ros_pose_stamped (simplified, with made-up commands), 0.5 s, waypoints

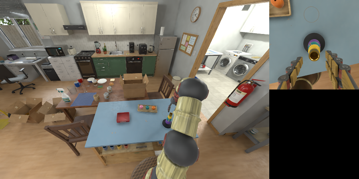R 361 -519 246, 0 0 -100, -63 -77 0, 56. Base. Camera 50 138 1000, 67 -42 -61, -53 -85 0
pose: {position: {x: 0.3612, y: -0.5185, z: 0.2465}, orientation: {x: -0.942, y: 0.335, z: 0.001, w: 0.001}}
gripper: {position: 0.0560}
base: {forward: 0.0000, left: 0.0000, turn_left: 0.000}

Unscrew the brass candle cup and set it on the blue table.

pose: {position: {x: 0.3603, y: -0.5193, z: 0.1946}, orientation: {x: -0.923, y: 0.385, z: 0.004, w: 0.003}}
gripper: {position: 0.0440}
